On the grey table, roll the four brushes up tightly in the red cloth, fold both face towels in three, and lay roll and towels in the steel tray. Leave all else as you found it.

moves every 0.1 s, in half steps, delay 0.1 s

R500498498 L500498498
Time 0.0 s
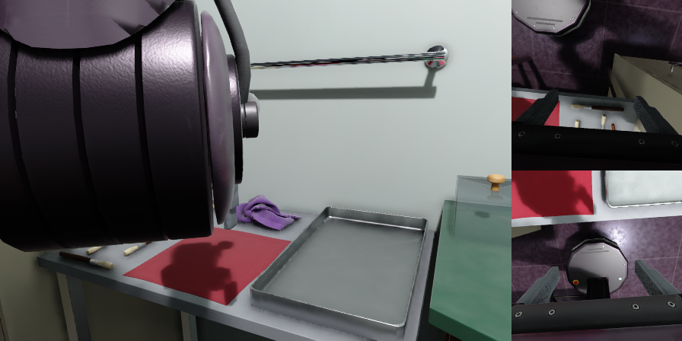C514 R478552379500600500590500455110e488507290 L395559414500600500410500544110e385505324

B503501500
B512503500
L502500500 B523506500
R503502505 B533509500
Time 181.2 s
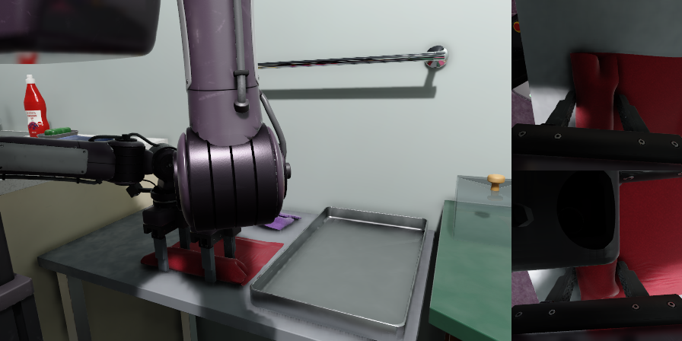C514 R480597423500600500547499588060e495524335 L455597435500600499548501588059e378524391

hold
hold
hold
R502498502500500500506 L501498504502500500506
R503498505500498500500 L504498507
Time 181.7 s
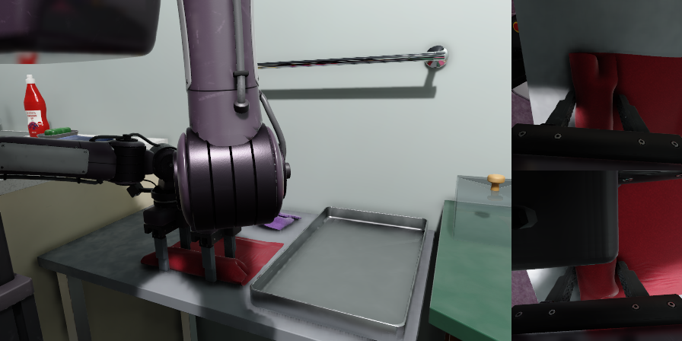C514 R481597423500600500547500588060e494524336 L455597435500600499548500588059e379524391

R504494507 L504494509
R504490507 L504490509
R506488507 L504488509
R506488509 L504488509
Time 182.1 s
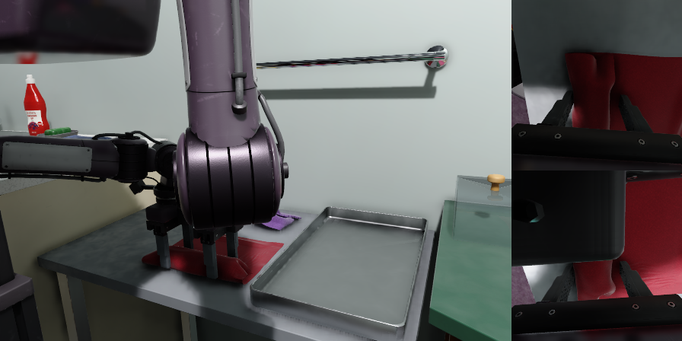C514 R481596425500600500547500589066e494525337 L456596437500600500548500588065e379524392

R505488511 L506488509
R505490511 L506490509
R503494505 L503494505
hold
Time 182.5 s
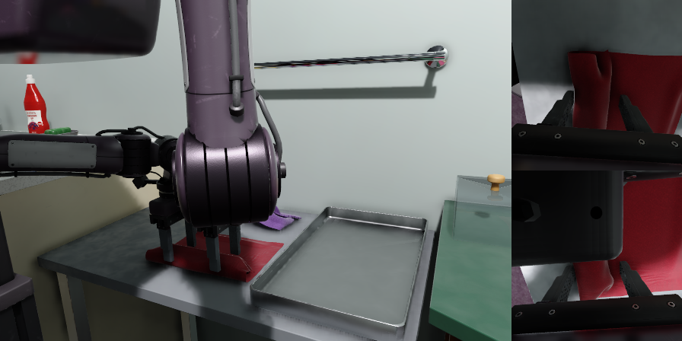C514 R483594428500600500547500588066e494525338 L458594440500600500547500588065e381525392

hold
hold
hold
hold
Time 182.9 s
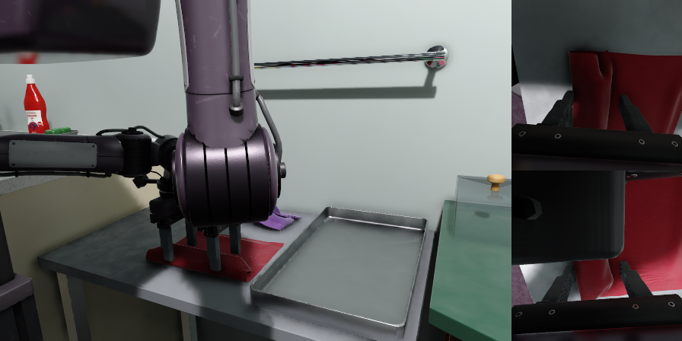C514 R483594428500600500547500588066e494525339 L458594440500600500547500588065e381525393

R494502493504500499504 L496502491504498499504
R491506486507500496500 L493504485508498498500
R493508485509500496500 L493508485511498495500
R496510493509500496500 L496510491511500494500e473496506
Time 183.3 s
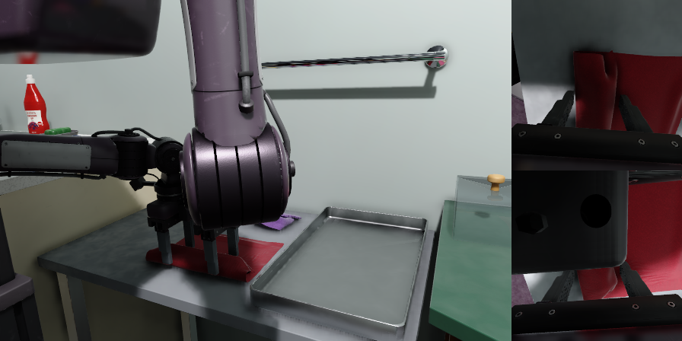C514 R482595426502600504547496588066e496524336 L457594438501600504547496588065e378524393

R497510497507500496500 L497510497507500496500e488498501
R500506498 L500508498e498500498
Le502500500
R500500500
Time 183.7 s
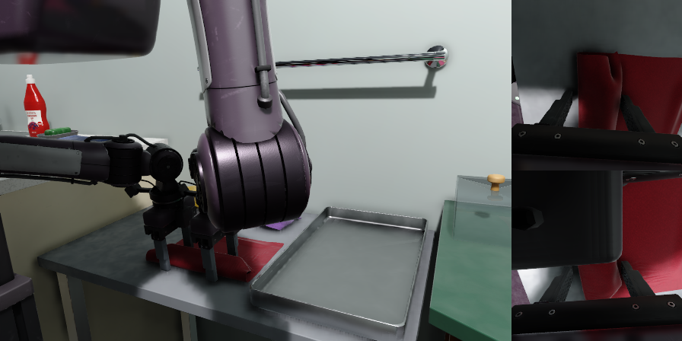C514 R482597425504600508546491588070e500524335 L456597437503600508546491588069e375524394

hold
R498500500500500500490 L500500500500500498490
hold
L500500498500500500500
hold
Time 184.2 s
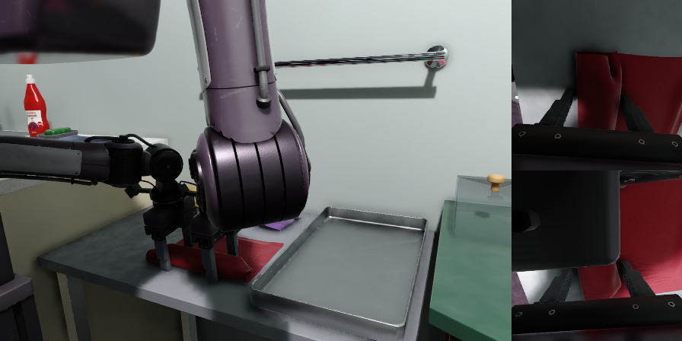C514 R481597425504600508546491588070e499524335 L456597438504600508546491588069e375524393

L498498500
hold
R500500498500500500494 L500498498500500500494
R500500498495500503500 L500500498495500503500
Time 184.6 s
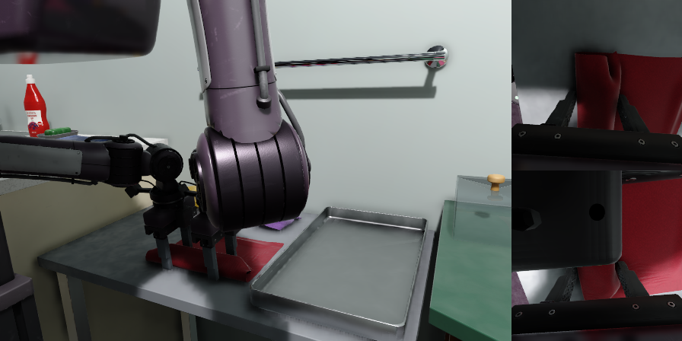C514 R481597425504600508546491588060e499524335 L456597438504600508546491588059e375524394

R500498498491500506494 L500500498491500506494
R499498496487500507500 L500500498487500507500
R499500496485500507494 L497500497485500507493
R499500496485500507500 L499498494487500507500
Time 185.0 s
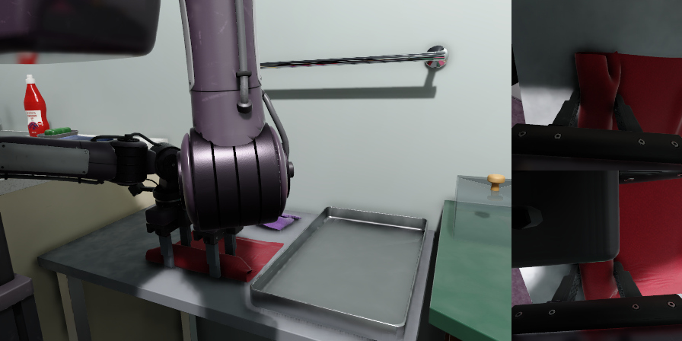C514 R481597425500600501547499588048e494525337 L456597438500600502546498589048e379524392

R497498497487500507500 L499498494487500507500
R497498497
R499500496498500500500
hold
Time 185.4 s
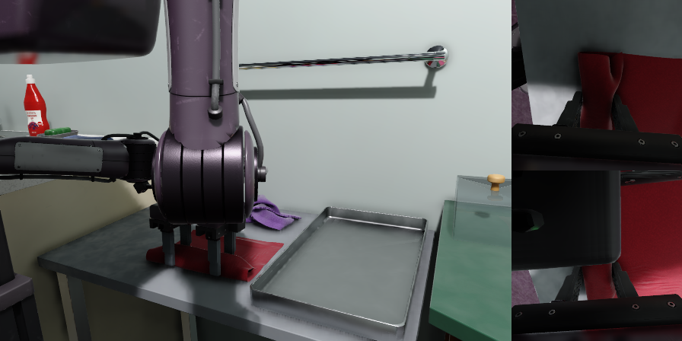C514 R481597425495600493546509588042e489525340 L456597437496600493546508588041e385525391

R500498498 L498500498500500500500
hold
hold
hold
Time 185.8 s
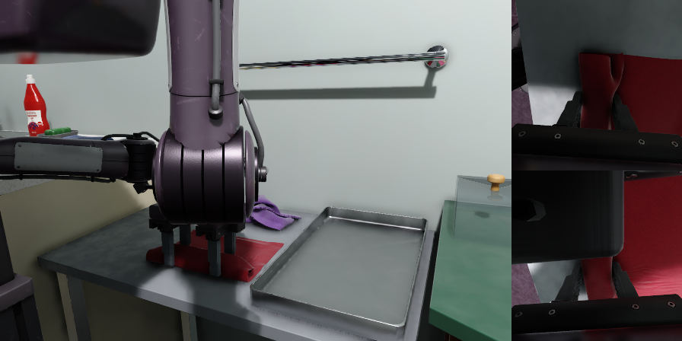C514 R481597424496600492546509588042e489525340 L456597437496600493546508588041e385525391

R500500500496500501496 L502498498496500501497
R500498500493500504490 L502498498493502504492
R500498500493500504490 L500498500491502504500
R498498498493502504490 L500498500491500504500
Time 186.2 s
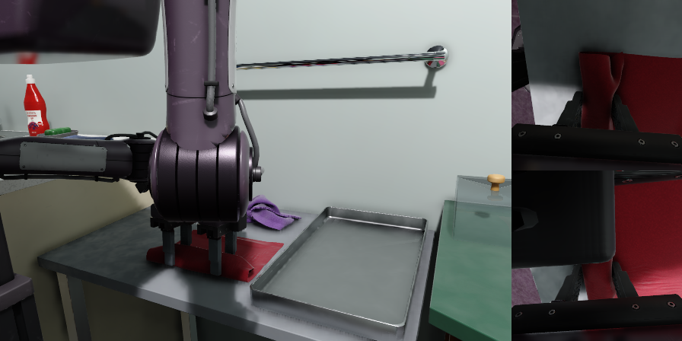C514 R481597425494599490546512588042e488525342 L456597437495599490547511588041e387525391

R500498500493502504500 L500498498493500504500
L500498498497500503500
R500500498498500500500 L500500498
hold
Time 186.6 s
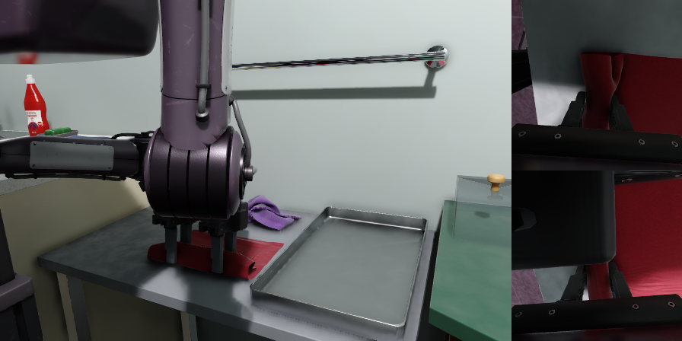C514 R481597425492599485547517587032e486525344 L456596437492599485546517587033e390525391

R500500498500500500503
hold
hold
hold
R500498502500498500505 L501500504500500500507
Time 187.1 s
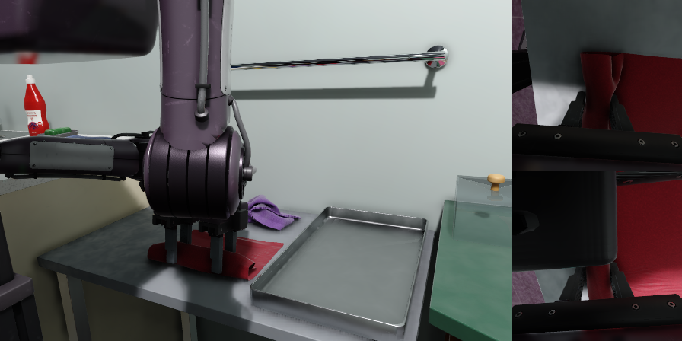C514 R481597425492598485547517587035e486525344 L456596437492599485546517587033e390525391

R504498507500498500512 L502498508498500500514
R506498511 L505498511
R506498511500500500507 L507498513500500500516
R505496511502500500500 L505496513502500500500
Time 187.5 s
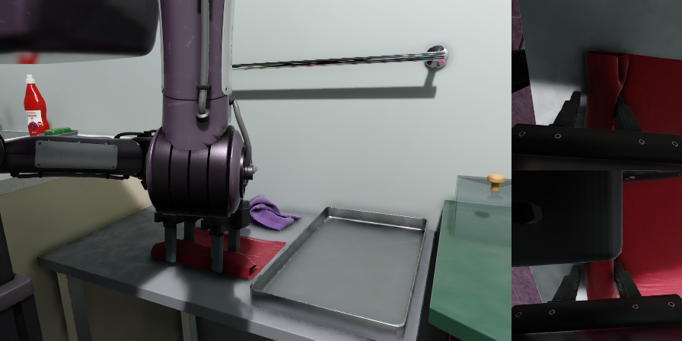C514 R482596427492598485546517587053e486525346 L457596439492598484546518587052e392525392

R505494513504500499506 L505494513503500497506
R507490515505500497500 L507492515507500496500
R507488515507500496504 L510490516509500496504
R507488515509500496500 L508488517507500496500
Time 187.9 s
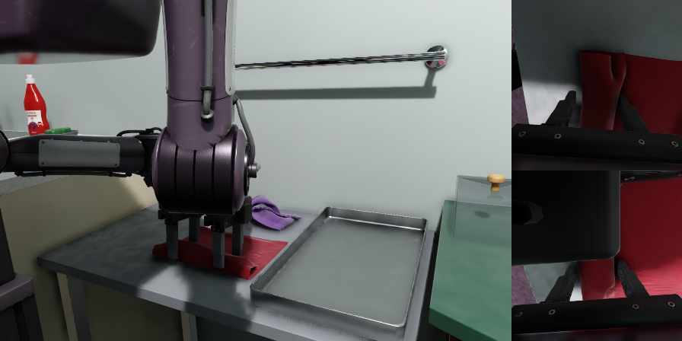C514 R484595430493599488546514588064e487525348 L459595442493599488547514587063e392525393

R507488515509500496500 L507488515507500496500
R506492509 L504492509505500497500
hold
hold
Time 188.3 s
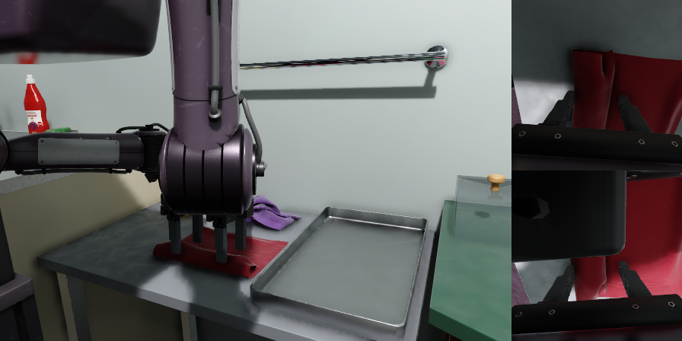C514 R485593433496600492546509588064e488525347 L460593445496600492547509588063e391525395

hold
R494500491503500497508 L498500492503498497508
R490502482507502494500 L495500487507498496500
R492506481511502494500 L493504487511500495500
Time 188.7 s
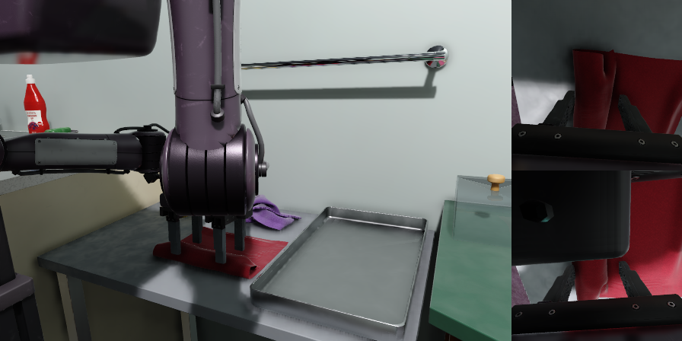C514 R485593432496600493546508588064e489525346 L460593445497600493546508588063e390525394

R495510487511500494500 L495508489511500494500
R496514493 L496512493507500496500
R500514498 L499516496
R500512500 L500514500
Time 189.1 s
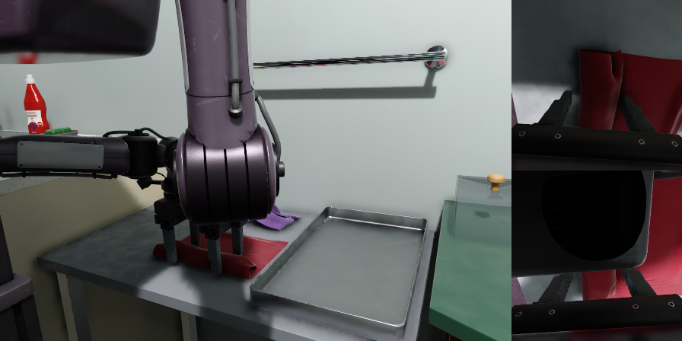C514 R483595429500600500547500588072e493525341 L459595442500600500546500589071e384525394

R498508498502500500494 L500508498500500500494
L499502496
R498500492500500500488 L496500493500500500488
R496500491 L496498491
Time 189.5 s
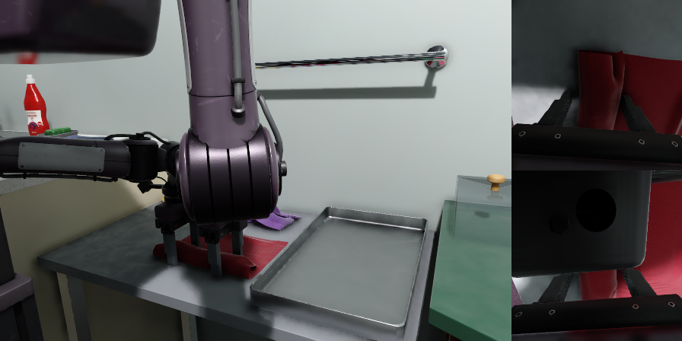C514 R483597429501600500547500588071e494525341 L459597442500600500546500589066e384525394

R496498493500500500490 L496500493500500500494
R496498493 L496500493
R496500493500500500494 L496500493500500500494
R496500493 L496498493
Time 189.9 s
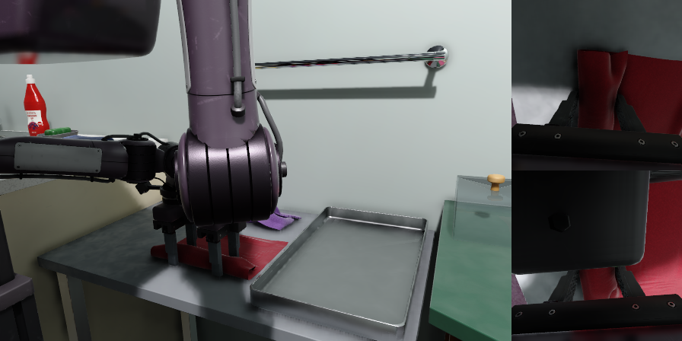C514 R483597428500600500547500588048e494525340 L458597441500600500546500589048e383525393

R496498493 L496498493
hold
hold
R500500498
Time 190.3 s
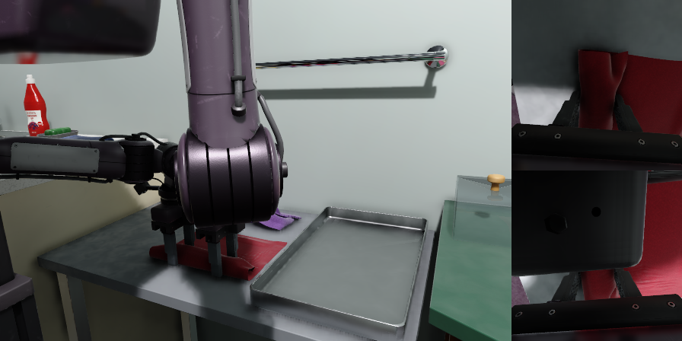C514 R482597427500600500547500588048e494525339 L458597440500600500546500589048e382525393

hold
hold
hold
R500498502500500500509 L500500502500502498509
R503498505498500500518 L501500506498502498518
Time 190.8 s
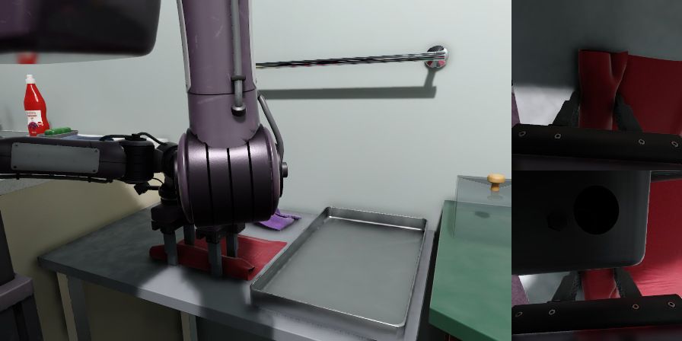C514 R482597427500600500547500588048e494525339 L458597440500600500546500589048e382525393

R504500507 L502500508
R504500507498500502500 L504498507498500502500
R503498505 L501498506
hold
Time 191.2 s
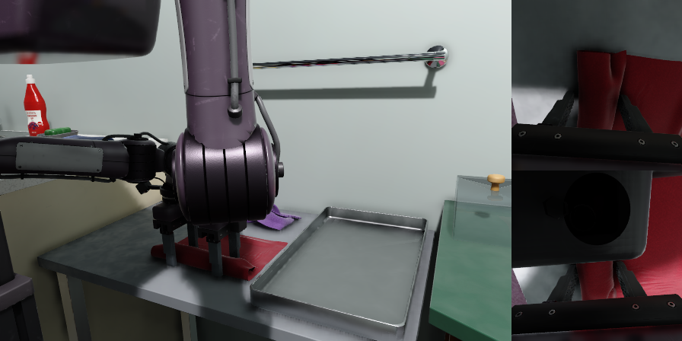C514 R483598428499600498547502588063e493525341 L458597441500600499547501588066e384525393

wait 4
L500500498
R500500498 L500502498
R500502498 L500504498
R500504498
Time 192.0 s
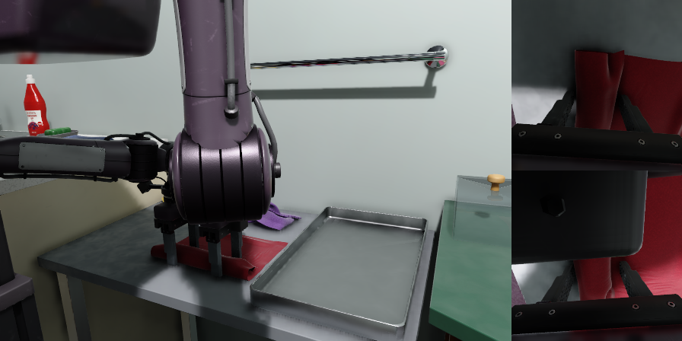C514 R483597428499600498547502588066e492525341 L458597442499600499547502588066e385525393

hold
R500504498
R500502500496500501497 L500504498496500501497
R500500500491500504500 L500502500491500504500
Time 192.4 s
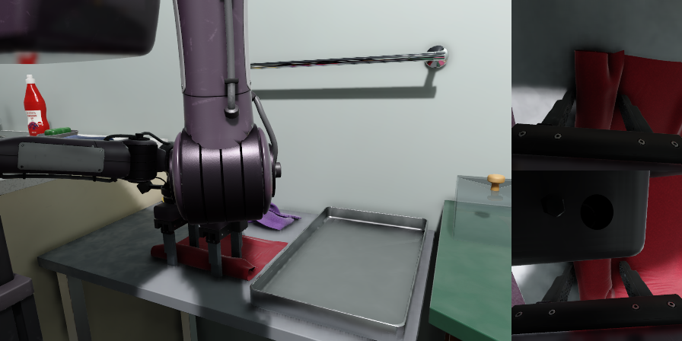C514 R483598428499600499547501588065e493525341 L458598442500600499547501588065e385525393

R500500502487500507493 L500500502485500507493
R500500502485500507500 L501500504483500508500
R502500502483500508497 L500502502485500507490
R502502502483498508500 L500502500485500507500
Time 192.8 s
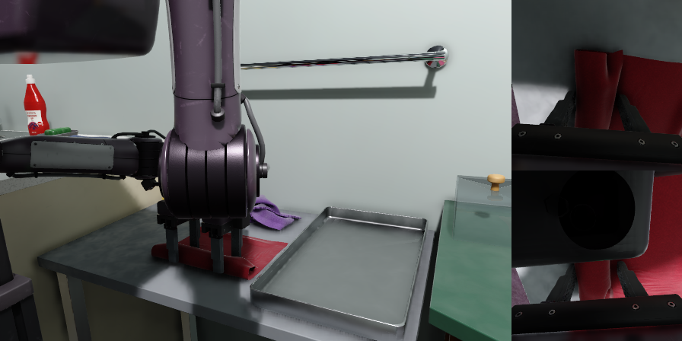C514 R483597429496600493547508588058e489525345 L459597442497600493547508588061e390525394

R500502500485500507497 L500502500483502508497
R500504500485500507500 L500504500483500508500
R502504500487500507500 L500504500487500507500
hold
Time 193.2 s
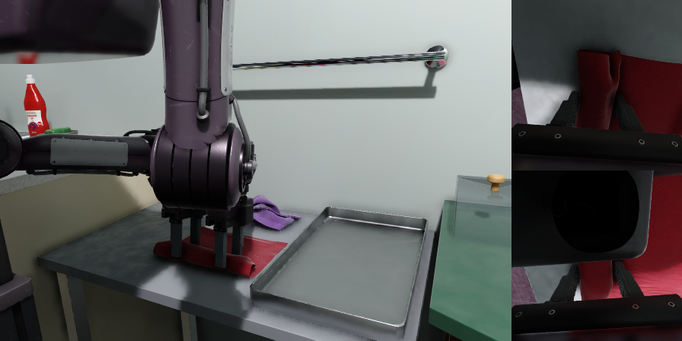C514 R484596430491598482546521586051e485525352 L459596443491598481546520586051e397525395

R500508498496500501500
hold
R499508496
R500506498500500500510 L500508500500500500510
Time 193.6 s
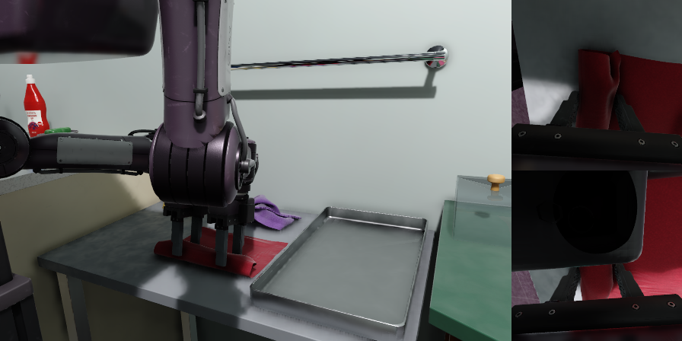C514 R484596430490597479546523586051e485525354 L459596444490597479546523586051e399525396

R502504502506498499500 L500506502504500499500
R505498503509498496500 L501500504508500498500
R502488502513500493500 L498490502513500495500
R500476500515502493500 L500476500514500491500
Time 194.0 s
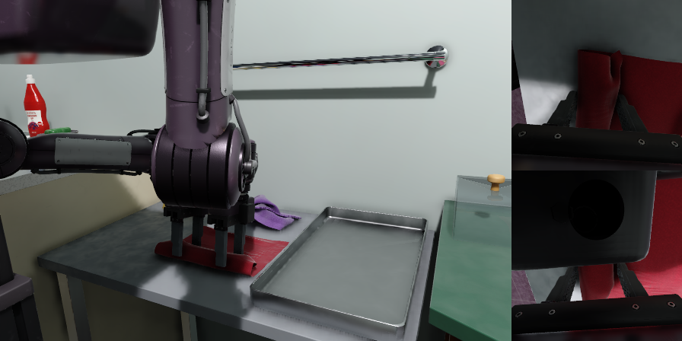C514 R485596431492598483545519587061e486525352 L460596444491598483546519587061e397525396

R497466497517500492500 L497466497514500491500
R496466493517500492460 L496466493515500493460
R495472489513500493460 L495474489515500493460
R494482489509500496460 L495482489509500494460
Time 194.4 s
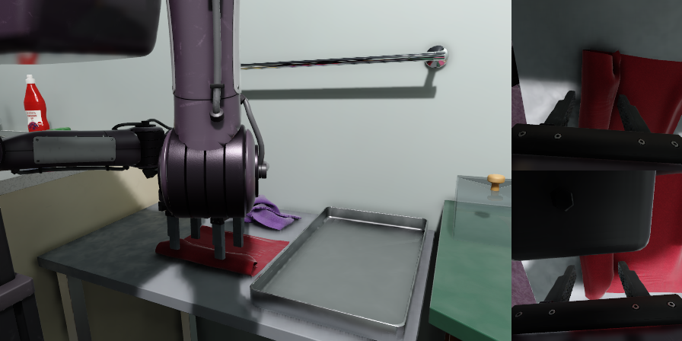C514 R484590431497600494547507588061e490525344 L459590444496600493546508588061e389525394

R494494489 L496492491503500497460
R496500491500500500460 L496500491502500500466
R498502492 L496502493
R497506495 L497506495
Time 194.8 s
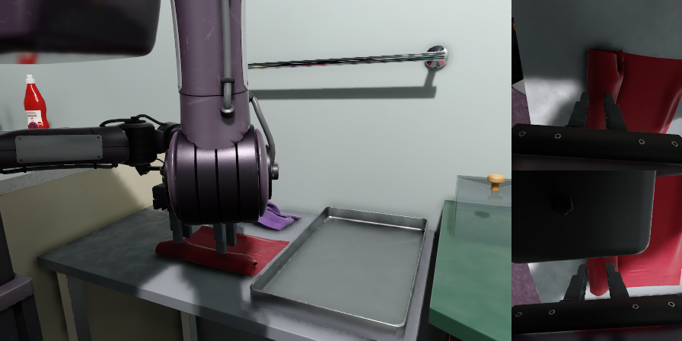C514 R483587429499600499547501588020e492525340 L459588442500600499547501588021e384525393

R497514497 L497514497
R500518498 L500518498
R502518502 L502518502
R504512509 L506512509
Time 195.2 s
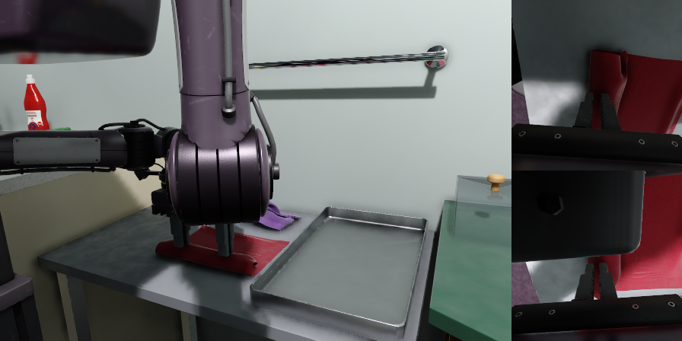C514 R483590428499600499547501588007e492525339 L458590442499600499547501588005e383525393

R508504519 L508504519
R512498528 L512498526
R515498532502500500497 L515500530
R515500532 L517500531
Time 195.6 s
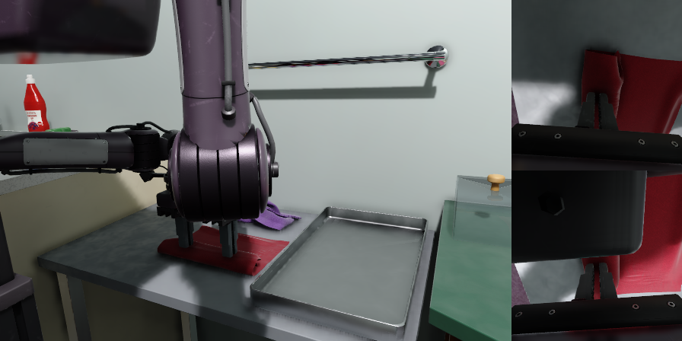C514 R485592432499600499547502588007e492525343 L460592445499600499547501588006e386525395

R517500531 L515498532
R514500528 L514500528
R511500524500500500508 L514500526
R508498519 L508500519
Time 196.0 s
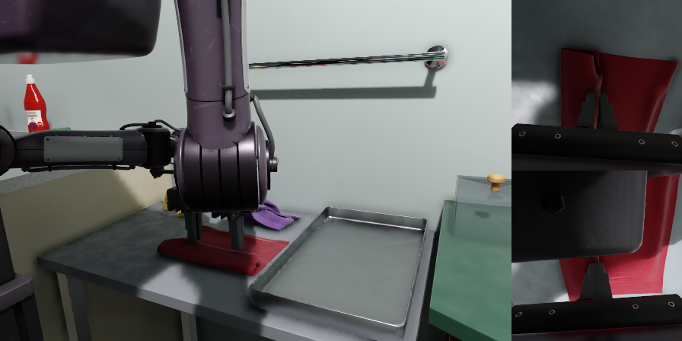C514 R488592438499600499547501588000e492525350 L463592452499600499547501588006e392525399

R504498507
hold
L500498498
hold
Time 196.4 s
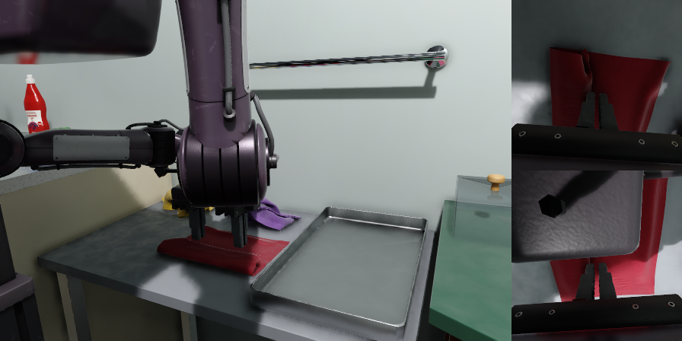C514 R490592442499600499547501588006e492525352 L465592455499600499547501588006e394525401

hold
hold
R496490491502500498534 L496488491500502500534
R492480483502500498540 L491478479502502500540
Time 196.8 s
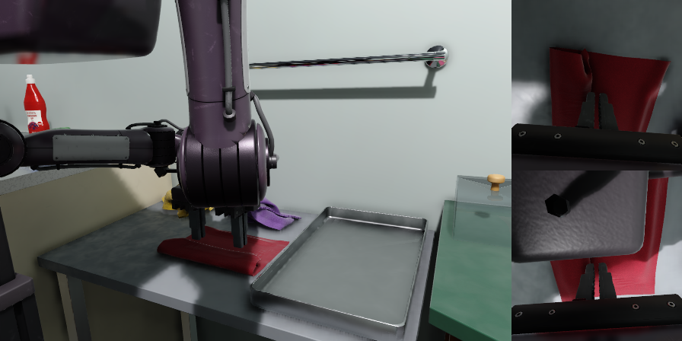C514 R490592442499600499547501588006e492525352 L465592455499600499547501588006e394525401

R488482472502500498540 L485480470502500500540
R484488465500500500540 L480488465500500500540
R484498465500500500540 L483498467500500500540
R486508472500500500540 L488506472500500500540
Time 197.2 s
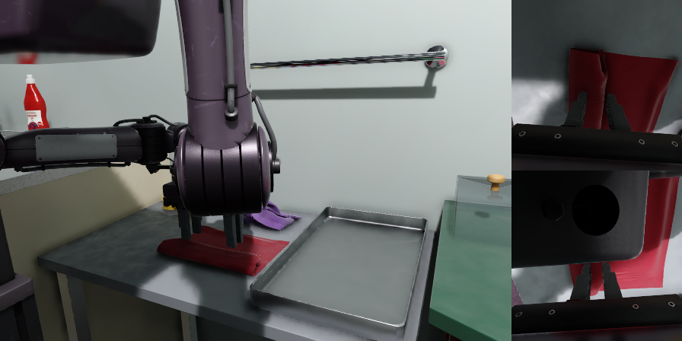C514 R487588435500600500547500588023e492525346 L462588449500600500547500588035e389525397

R490520484500500500540 L492520481500500500537
R496528491500500500536 L496528491
R499530496 L497532497
R500528500 L500528498
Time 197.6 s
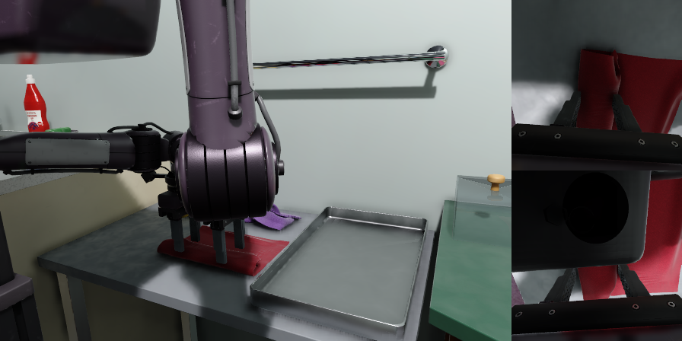C514 R485593432501600500547500588068e493525343 L460593445500600500547500588046e386525395

R500520500 L497522497
R500512498 L495524495
hold
hold
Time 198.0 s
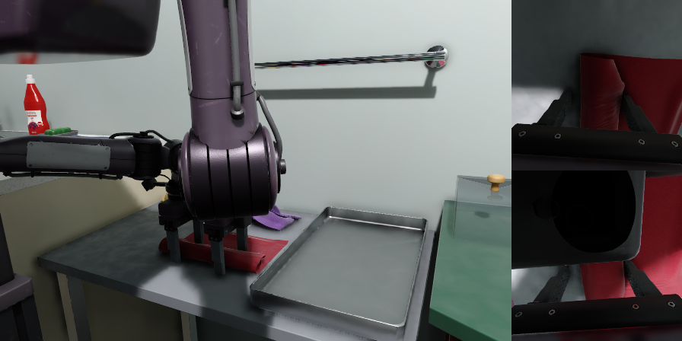C514 R485597432501600500547500588080e494525344 L460597445500600500547500588079e386525396

L500498498
hold
hold
hold
R498500500498500500492 L500498498500498500492
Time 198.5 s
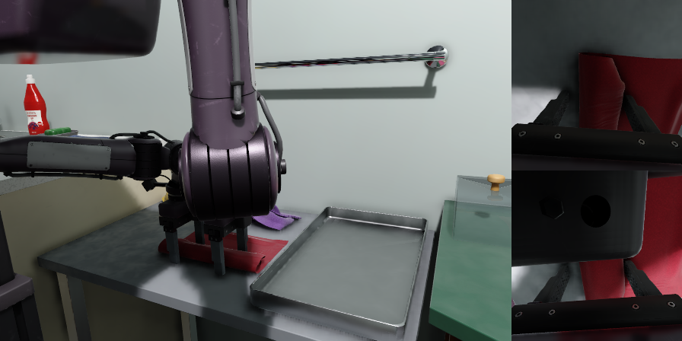C514 R485597432501600500547500588080e494525344 L460597445500600500547500588079e386525396

R498498500498500502486 L500498498500498498486
hold
hold
hold
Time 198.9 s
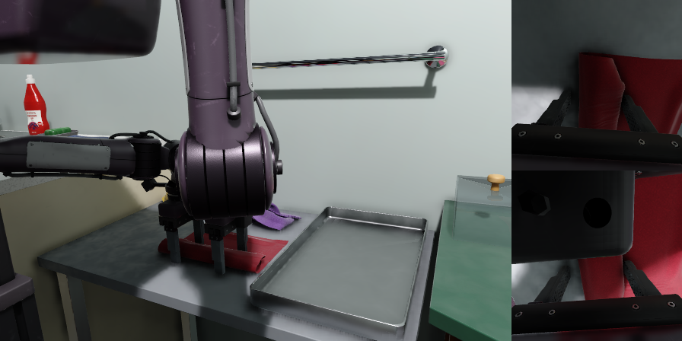C514 R485597432500600499547501588072e493525344 L460597445501600500547500589067e386525395

R498500498500500500494 L499500496500500500494
R497500497
R497498495500500500493 L497498495500500500494
R498498492 L496498493
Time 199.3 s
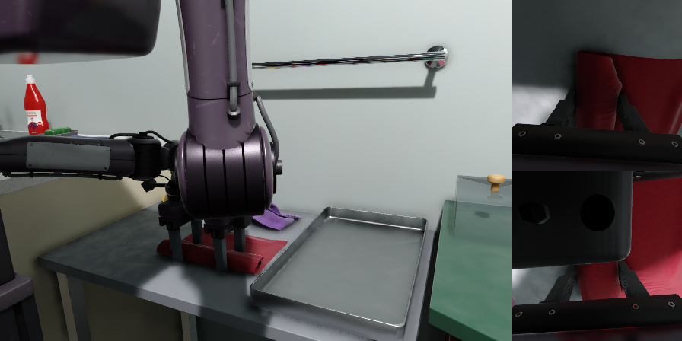C514 R485597432499600499547501588060e493525344 L460597445501600500547500589059e386525395

R498500490502500500494 L496500491500500500494
R496500493 L496500493
R496498493 L497498495
L497498497
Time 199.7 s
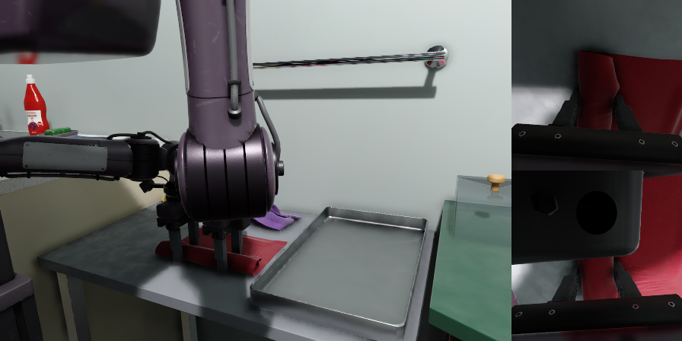C514 R484597431500600500547500588047e493525343 L460597444501600499547500589048e385525394

hold
hold
hold
R500498500500500500512 L500498500502500502512
